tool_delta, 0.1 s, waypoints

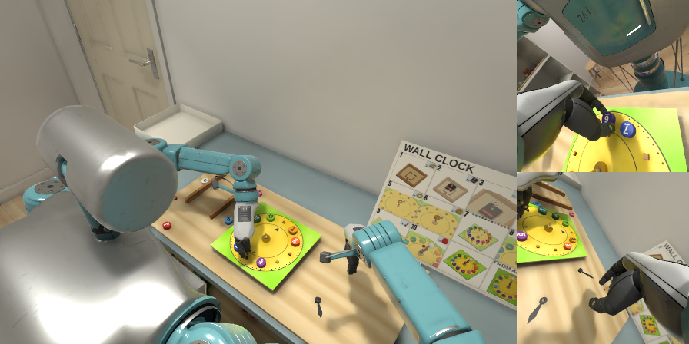R 185 657 480, 0 100 1, 15 -1 99, 19, tips 15 23 124, 15 71 125, 6 44 74. L -69 727 579, 0 100 0, -2 0 100, 10, tips 15 -30 124, 16 -65 125, 6 -45 63. Base. Camera 801, -3 62 78, 100 4 0

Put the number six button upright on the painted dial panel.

R466474494501499497501t500500500i500499500m500499500 L494492504500499501490t501489497i502512497m500500500 B500500500
